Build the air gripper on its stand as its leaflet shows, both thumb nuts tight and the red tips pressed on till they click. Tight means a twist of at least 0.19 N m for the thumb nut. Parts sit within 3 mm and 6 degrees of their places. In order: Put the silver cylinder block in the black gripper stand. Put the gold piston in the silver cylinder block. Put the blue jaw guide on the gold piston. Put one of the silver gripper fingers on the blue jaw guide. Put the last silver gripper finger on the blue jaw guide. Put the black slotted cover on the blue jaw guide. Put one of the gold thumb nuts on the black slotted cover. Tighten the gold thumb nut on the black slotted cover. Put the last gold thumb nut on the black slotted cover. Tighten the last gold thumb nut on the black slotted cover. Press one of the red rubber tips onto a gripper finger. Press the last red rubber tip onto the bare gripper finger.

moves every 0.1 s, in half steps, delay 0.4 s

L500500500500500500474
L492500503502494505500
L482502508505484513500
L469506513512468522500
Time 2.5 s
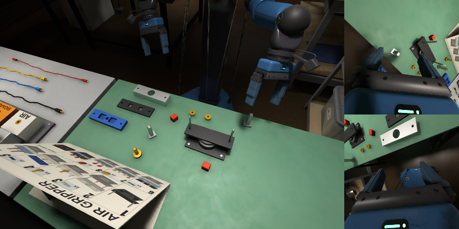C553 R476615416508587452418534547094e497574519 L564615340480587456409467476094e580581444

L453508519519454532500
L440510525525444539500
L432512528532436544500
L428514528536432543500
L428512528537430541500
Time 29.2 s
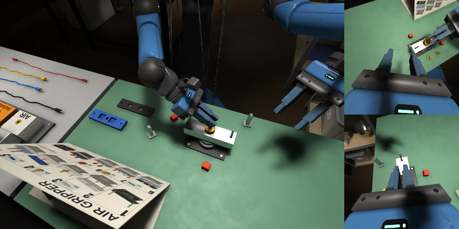C553 R524615324572561467458500409011e473573423 L562594309443576469452500588046e583569404

R499508502
R499508502
R499510502
R500510500
R500510500
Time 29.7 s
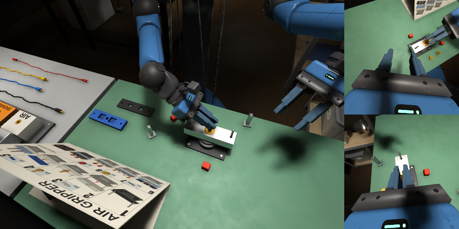C553 R524618323572561467458500409011e473573422 L562594309443576469452500588046e583569404

R500508500
R499508502
R499508502
R499508502
hold
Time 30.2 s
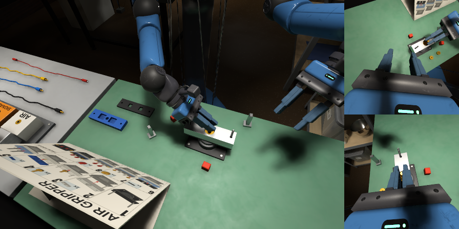C553 R524621323572561467458500409011e473573422 L562594309443576469452500588046e583569404

R500502500
hold
hold
R500502500500500500515
hold
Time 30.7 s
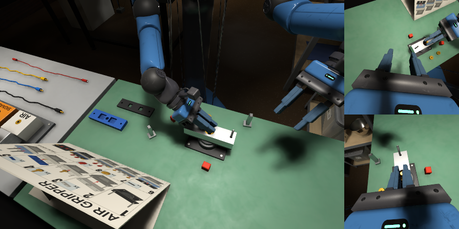C553 R524623324572560467458500409011e473573421 L562594309443576469452500588046e583569404

hold
hold
hold
hold
R499496502
R499484502
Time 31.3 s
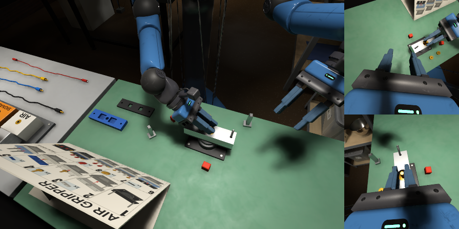C553 R524623324572560467458500409026e473573421 L562594309443576469452500588046e583569404

R497470503
R486462507
R473460513
R462464519
R454472522
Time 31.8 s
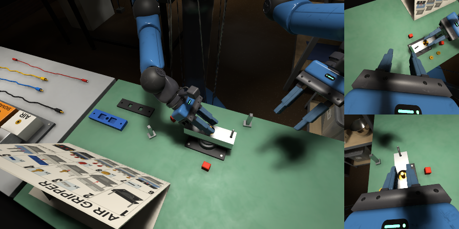C553 R524620324572560467458500409026e473573422 L562594309443576469452500588046e583569404

R462482519
R473488513
R487492505
hold
hold
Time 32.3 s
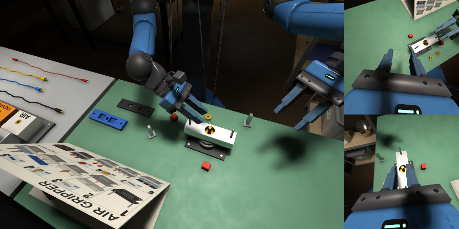C553 R514611328572560466458500409026e469576428 L562594309443576469452500588046e583569404

hold
R482504506500498500540
R463510511500500500540
R439518516502500501540
R422522522501500503540
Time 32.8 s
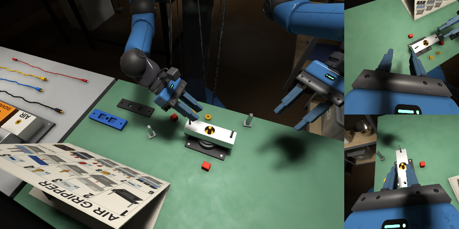C553 R512611329572560467458500409026e469576429 L562594309443576469452500588046e583569404

R411524526501500503528
R407526526
R406526528
R406526528
R407526526501502503500
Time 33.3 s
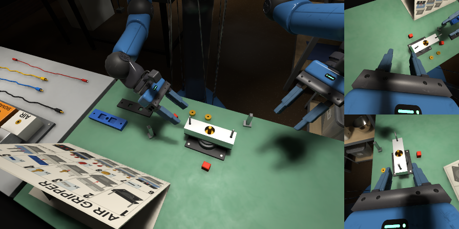C553 R492616335572562467458500409068e464577432 L562594309443576469452500588046e583569404

R405526525
R407526526501500503500
R407526526
R405526525501500503500
R405526525
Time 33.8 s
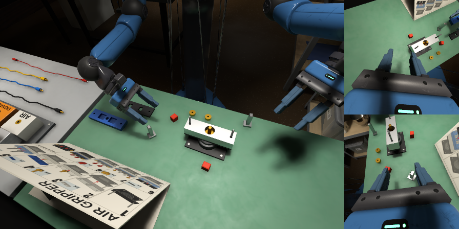C553 R466623342571562467458500409068e458577434 L562594309443576469452500588046e583569404

R407526526501500503500
R407526526
R410524523501500503500
R419522523
R438516518
